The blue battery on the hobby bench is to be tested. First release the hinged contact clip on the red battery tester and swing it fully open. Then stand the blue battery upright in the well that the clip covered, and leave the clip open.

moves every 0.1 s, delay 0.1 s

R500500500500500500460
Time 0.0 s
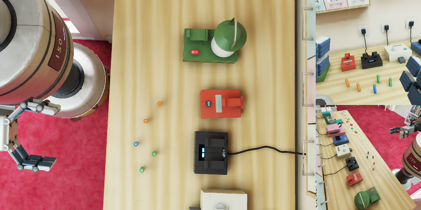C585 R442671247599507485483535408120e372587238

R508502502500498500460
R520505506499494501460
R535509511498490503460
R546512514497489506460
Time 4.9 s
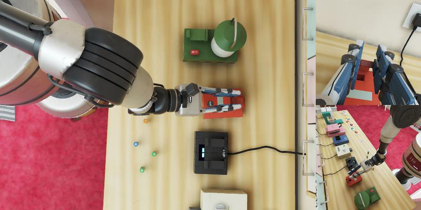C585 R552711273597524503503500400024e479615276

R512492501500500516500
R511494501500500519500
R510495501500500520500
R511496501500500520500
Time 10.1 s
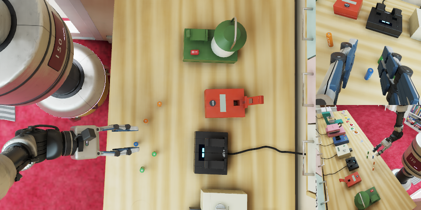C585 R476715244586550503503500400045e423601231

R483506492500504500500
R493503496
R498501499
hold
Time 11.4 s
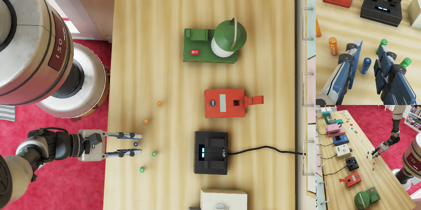C585 R481727241587550500500500400030e430614230

hold
R500500500500500500477
hold
hold
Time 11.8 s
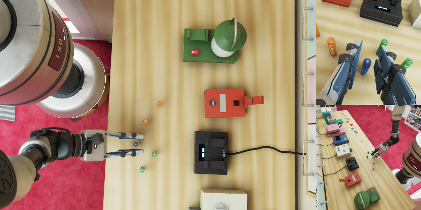C585 R482728241587550500500500400028e431614231

hold
hold
hold
hold
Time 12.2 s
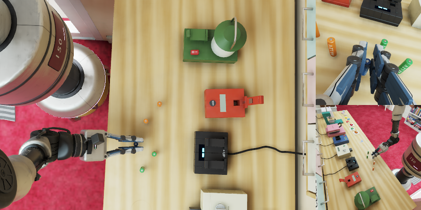C585 R482728241587550500500500400013e431614231

hold
R500498500
R500487500
R500474500
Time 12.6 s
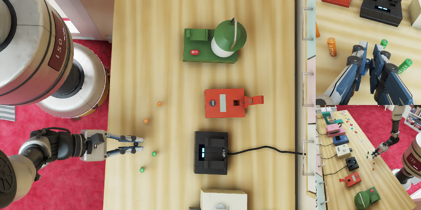C585 R482726241587550500500500400013e431613231

R503459502500501500500
R510451505
R525457512500500500500
R539469518500498500500
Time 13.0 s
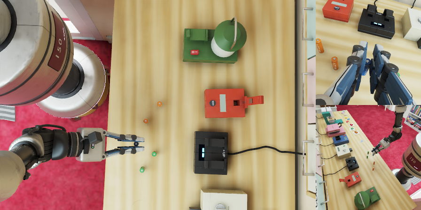C585 R486709243586550499499500400013e434595237

R550485524
R554495525500498499500
R554502526
R554503525
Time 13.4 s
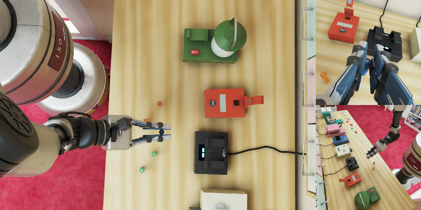C585 R507705253586550501502500400013e452591251

R554503525
R554503526
R554504526500501500500
R554504525500502500500
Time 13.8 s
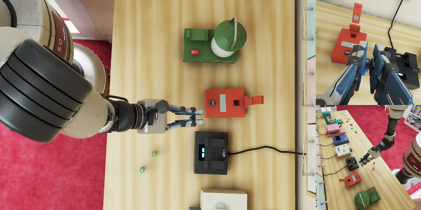C585 R526706262587550501502500400013e464592263

R554505524
R554508522
R550513517
R543517511500499500500
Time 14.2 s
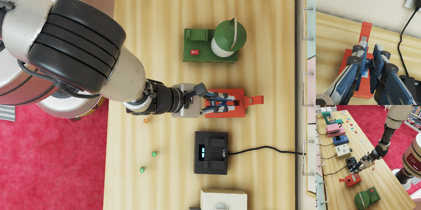C585 R551709272587550500500500400013e476598280

R531517506
R519514502500499500500
R509508499
hold
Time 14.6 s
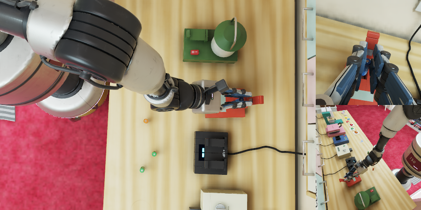C585 R560715274587550502502500400013e479605282

R500501499
hold
hold
hold
R501504499
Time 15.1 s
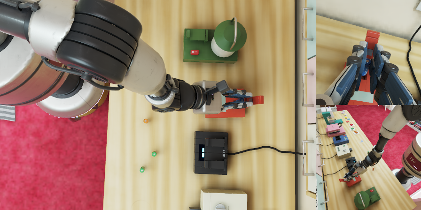C585 R560715274587550501501500400013e479605282

R501508499
R501510499
R500510500
R500511500
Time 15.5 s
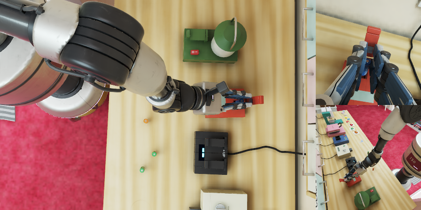C585 R560719273587550501501500400013e480609282

R500514500
R500514500
R500513500
R499508500
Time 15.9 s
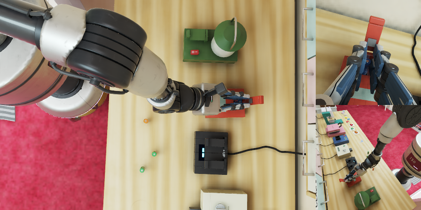C585 R560724274587550501501501400013e481614281

hold
hold
hold
hold
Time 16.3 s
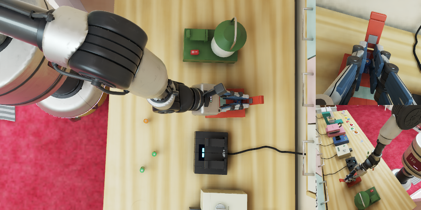C585 R560725273587550501501500400013e481615281

hold
R500501500500500500513
hold
R500500500
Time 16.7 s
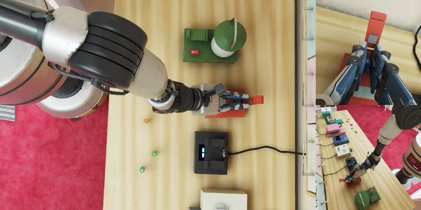C585 R560725274587550501501500400016e481615281

hold
R498498500500500500540
R492492500500500500540
R484483500500500500540
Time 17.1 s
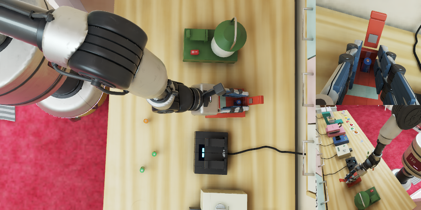C585 R559724274587550501501500400036e481613281

R475475499500500501534
R468471499500500503500
R465469499500500504500
R466470500500499504500
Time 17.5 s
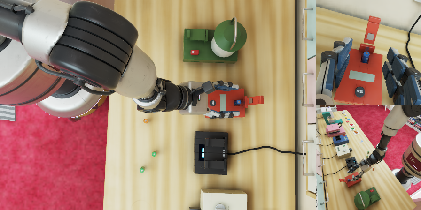C585 R549714273585552501501500400067e478603280

R471476500500499504500
R478482499500500503500
R488490500
R496497500
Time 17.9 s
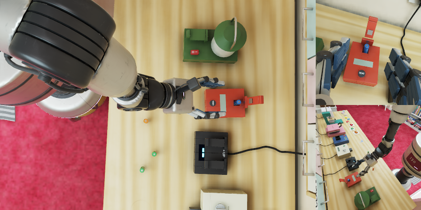C585 R538705273583556501501500400070e471588279

hold
hold
hold
hold
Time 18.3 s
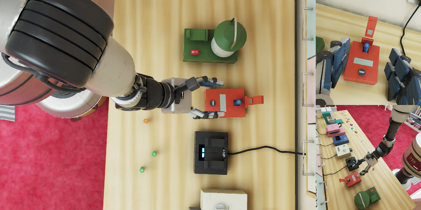C585 R538705273583556501501500400070e471588279

hold
hold
hold
hold
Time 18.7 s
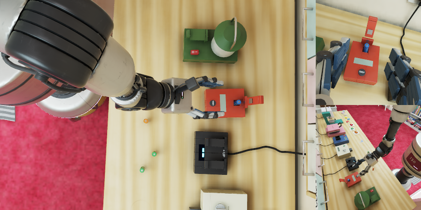C585 R538705273583556501501500400070e471588279

hold
hold
hold
hold
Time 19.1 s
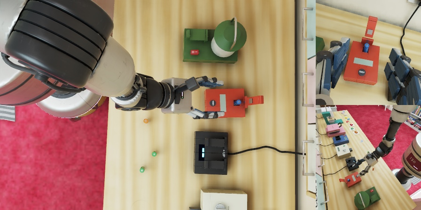C585 R538705273583556501501500400070e471588279

done
